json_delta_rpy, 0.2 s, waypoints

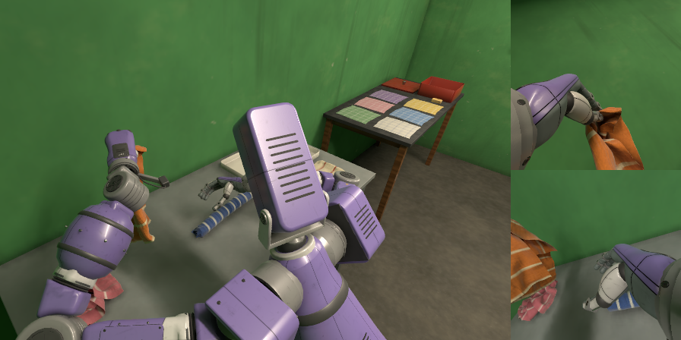R 508 -103 1017, 13 85 -51, 99 -15 0, 69, tips 15 5 125, 22 89 126, 4 89 125, -13 89 122. L 585 105 1282, 77 -36 -52, -47 21 -86, 0, tips 15 -37 126, 21 -49 125, 3 -49 125, -13 -47 122. Base. Camera -134 419 1702, 53 -64 -56, -75 -67 5

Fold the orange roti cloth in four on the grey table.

{"right": {"position": {"x": 0.4, "y": 2.5, "z": -0.6}, "rotation": {"roll": 1.0, "pitch": 0.1, "yaw": -0.7}, "thumb": {"thumb_x": 0.0, "thumb_y": 0.5, "thumb_z": 0.0}, "index": {"index_x": -0.1, "index_y": -0.5, "index_z": 0.0}, "middle": {"middle_x": 0.0, "middle_y": 0.2, "middle_z": 0.0}, "ring": {"ring_x": 0.0, "ring_y": 0.2, "ring_z": 0.0}}, "left": {"position": {"x": -1.2, "y": 0.1, "z": 7.3}, "rotation": {"roll": -0.4, "pitch": -1.1, "yaw": 0.5}, "thumb": {"thumb_x": 5.0, "thumb_y": -36.8, "thumb_z": -18.3}, "index": {"index_x": -2.2, "index_y": 20.0, "index_z": -9.5}, "middle": {"middle_x": 1.6, "middle_y": 9.2, "middle_z": -5.0}, "ring": {"ring_x": 0.0, "ring_y": -0.4, "ring_z": -0.1}}, "base": {"forward": 0.1, "left": 0.0, "turn_left": 0.0}}
